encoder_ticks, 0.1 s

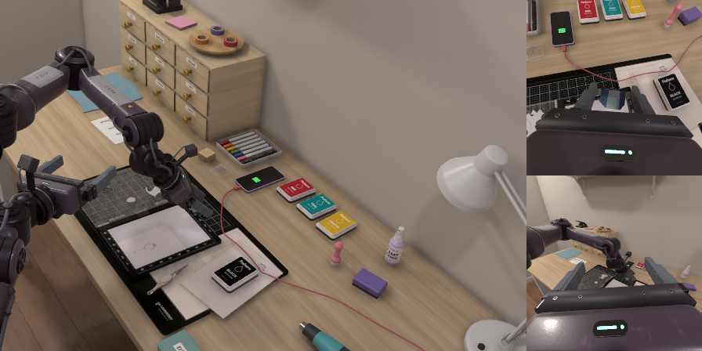R joints 36 16 -25 144 -65 -23 -103, 318 111 390, 23 97 -7, 97 -22 13, 110. L joints 79 82 -88 122 -63 -44 -31, 500 393 111, 59 31 -74, 47 -88 1, 62. Torso joints 643. Camera 722 -784 1104, -5 80 -60, 99 14 9
2452,2232,1769,3688,1307,1788,882,110,2950,2981,1044,3441,1335,1544,1696,62,643

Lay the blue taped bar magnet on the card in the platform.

2455,2231,1768,3688,1306,1787,884,110,3003,2912,982,3466,1183,1498,1929,52,642
